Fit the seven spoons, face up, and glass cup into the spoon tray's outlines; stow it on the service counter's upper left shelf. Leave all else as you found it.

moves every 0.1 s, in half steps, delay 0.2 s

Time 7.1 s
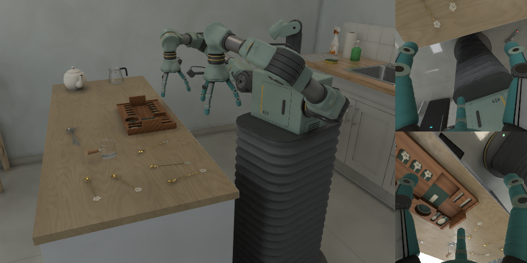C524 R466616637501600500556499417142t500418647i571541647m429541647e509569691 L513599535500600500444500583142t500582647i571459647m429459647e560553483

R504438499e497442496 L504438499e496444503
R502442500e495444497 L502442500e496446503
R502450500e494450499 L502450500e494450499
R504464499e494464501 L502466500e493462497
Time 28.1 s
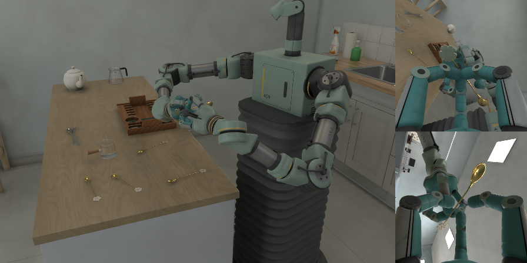C524 R495595514553465423480406529024t500480633i517510632m483510632e467595628 L488596509444500583500400500001t500508632i507495633m493495633e582632463

hold
Rt500498501
Rt500503501i497498500m504498500
Rt500504501i496498500
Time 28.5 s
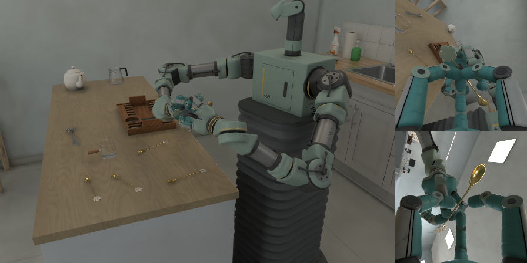C524 R496594513553465423480406529023t500481632i517510632m483510632e467595627 L488596509444500583500400500001t500508632i507495633m493495633e582632462

Ri496497500m504498500
Rt500504500i496497500m504498500
Rt500504500i496497500m504498500
Rt500504500i496498500m504498500
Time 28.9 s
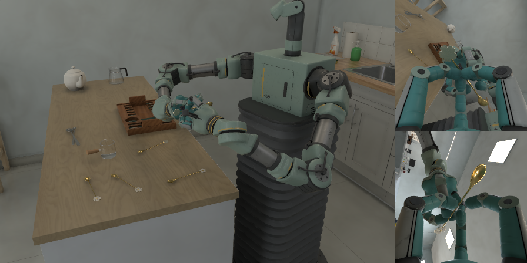C524 R496594513553465423480406529014t500486632i514508633m487508633e467595627 L488596509444500583500400500001t500508632i507495633m493495633e582632463

Rt500504500i495498500m504498500
Rt500499501i495498500m504497500
Ri496497500m504497500
Ri496497500m505497500
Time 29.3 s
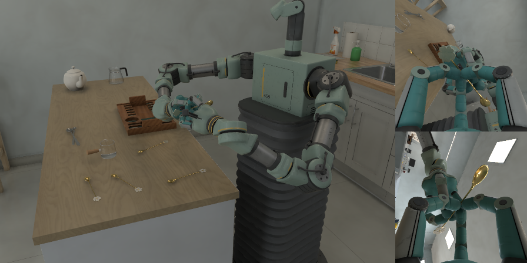C524 R496594513553465423480406529004t500490632i509505633m491505633e467595627 L488596509444500583500400500001t500508632i507495633m493496633e582632463

Rt500502499i498499498m502499498
Rt500504498i496498496m504499496
hold
Rt500504498i495498496m505498496
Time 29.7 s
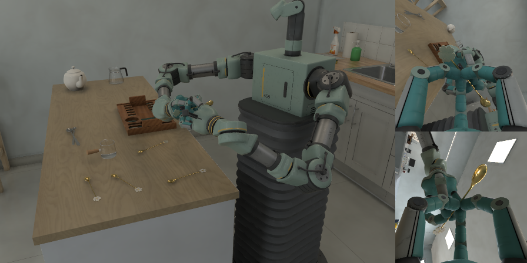C524 R496594513553465423480406529001t500489632i507503633m493503633e467595627 L488596509444500583500400500001t500508632i507495633m493496633e582632463

Rm504498497
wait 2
Lt500498498i497503497m503502497
Lt500502499i501501498m499500498
Lt500506500i505498500m494497500
Lt500507501i507497501m493496501
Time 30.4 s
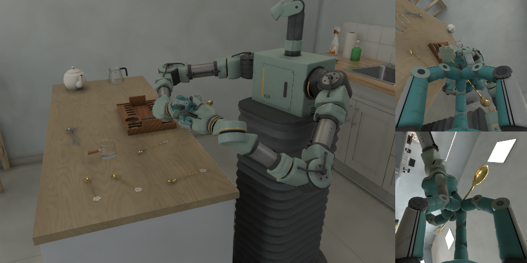C524 R496594513553465423480406529000t500490632i506504633m494504632e467595627 L488596509444500583500400500001t500509632i507495633m493496632e582632463

Lt500506501i506497501m492496501
Lm493496502
Lt500501500m494497502
Lm494497502
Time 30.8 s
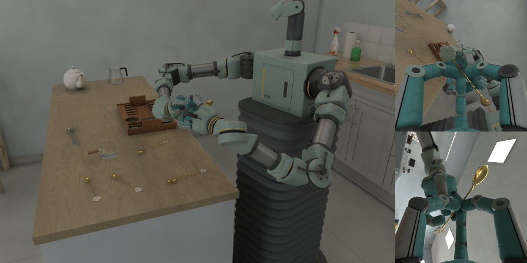C524 R495594513553465423480406529000t500491632i506504633m494504632e467595627 L488596509444500583500400500014t500516633i513493633m489493631e582632463

Lm495498502
hold
L507498497m497498502
L514498487
R501498504 L525498471m498498502
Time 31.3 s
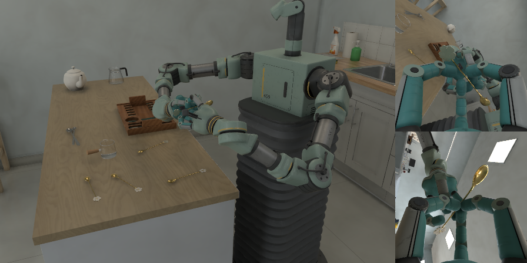C524 R495594513553465423480406529000t500491632i506504633m494504632e467595627 L488596509444500583500400500017t500517633i514492633m485492632e582632462

R496504511 L538498452m501500501
R483510530501502504500 L553502435493500495500m503501499
R471516552502502512500 L570512420479500486500m503502499
R456520581504506530500 L589522410463500474500
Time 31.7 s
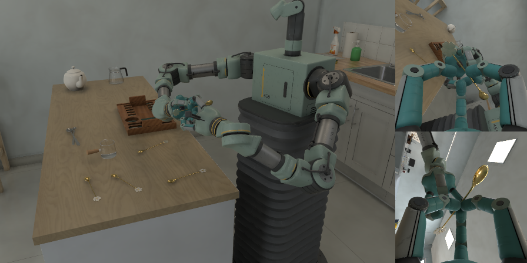C524 R495594514553465423480406529000t500491632i506504633m494504632e467595627 L490596505444500583500400500019t500517633i514492633m483490634e585632461

R445522610504508554500 L604532403451500464500
R435522632504508577500e519432612 L611540400442500460500
R431522645504504589500e527424613 L615542397439500456500e584392448
R428524650505500595500 L615542397437500455500
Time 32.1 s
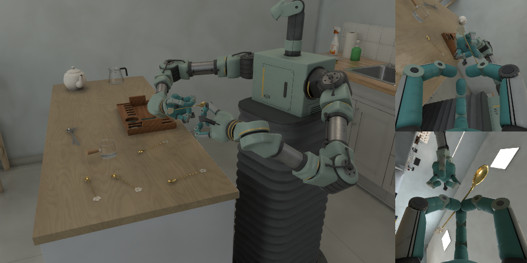C524 R489598524555473421494404528000t500491632i506504633m494504632e468592638 L503600491445519581489402516017t500517633i514492633m486492633e597622451

R427526652506494597500 L615544397437500455500
R424526650506486597500 L615546397437500455500
R426526650506480597500 L615546397437500455500
R428526650505474595500e528468550 L613546397437500455500
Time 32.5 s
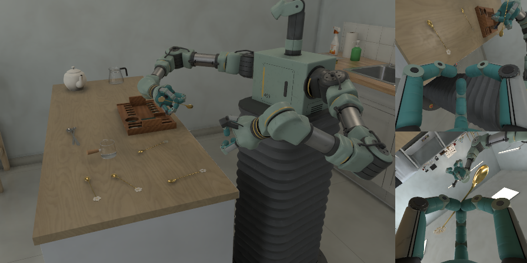C524 R478603548559505420542413525000t500491632i506504633m494504632e473581657 L521609474454558567467418548017t500517633i514492633m486492633e611605443

R428526650507468592500e526470542 L613546399437500455500
R428526650509462590500e522472532 L613546399435500455500
R428526650510456588500e519476525 L613548399435500455500
R430526647512450583500e515476517 L603544408441500458500
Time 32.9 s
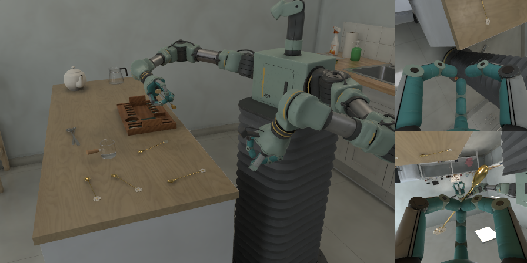C524 R466608573557539427577444530000t500491632i506504633m494504632e479576668 L540618456472587541451450571017t500516633i514492633m486492633e622592441

R430524647513444579500 L585538423451500464500
R430524647516438576500 L561524448467500474500
R430524647519434572500 L535512471
R432526647523432569500 L516504489491500494500
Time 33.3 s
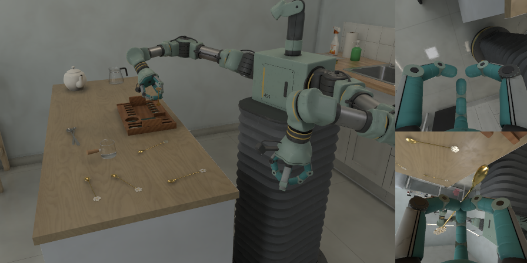C524 R454614597547568444585481549000t500491632i506504633m494504632e483572673 L557626440493599509444489582017t500516633i514492633m486492633e629585441

R431526645524428565500e508490509
R431526645527424558500e508496509
R431526645532422553500e506504509
R431528645535420548500e506508511
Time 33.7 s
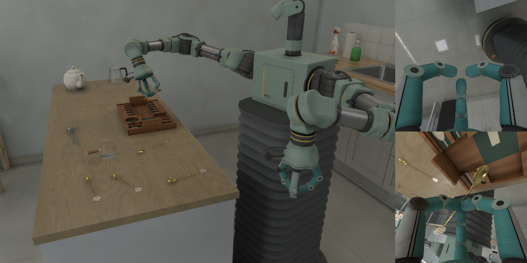C524 R442620622532589468565504576000t500491632i506504633m494504632e485570676 L561628435500600501443499582017t500516633i514492633m486492633e630584442

R431528645541420543500e508510513
R432530647544418539500e507518515
R432528647549418532500
R434530638548422528500
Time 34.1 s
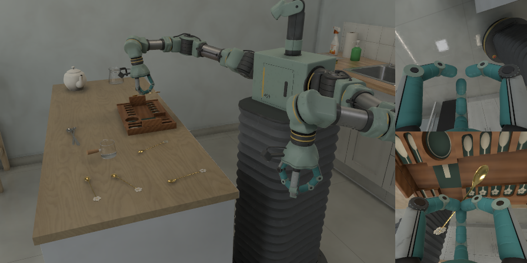C524 R431625646514599495526501597000t500491632i506504633m494504632e487571679 L561628435500600500443500582017t500516633i514492633m486492633e630584442

R442536625546430520500
R453544598539444515500
R468552567528462509500
R483558538517478505500
